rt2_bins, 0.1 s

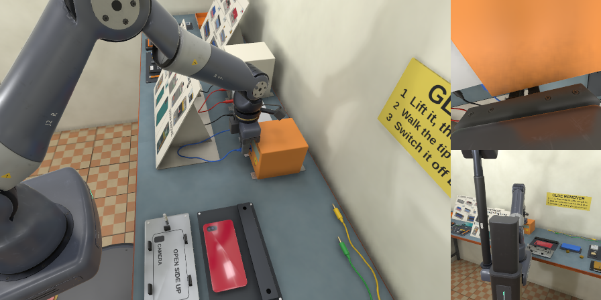R 599 54 48, 0 0 -100, -27 -96 0, 10. Base. Camera 311 -378 602, 31 60 -74, 89 -46 0

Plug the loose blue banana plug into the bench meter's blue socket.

0 131 127 128 128 128 128 255 128 128 128
